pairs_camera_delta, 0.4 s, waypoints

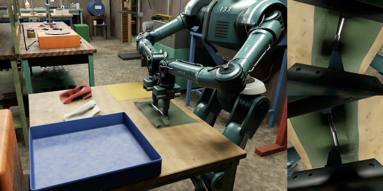R 56 34 1239, -2 93 37, -92 14 -38, 0. L 95 73 1145, -3 93 37, 92 -12 36, 0. Base. Camera 518, 2 -93 -37

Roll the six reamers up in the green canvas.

R: position x=+2 y=+0 z=+1 rotation rx=+0.0 ry=+0.0 rz=-0.1 | L: position x=+2 y=+0 z=+1 | base forward=+0 left=+0 turn_left=+0.0
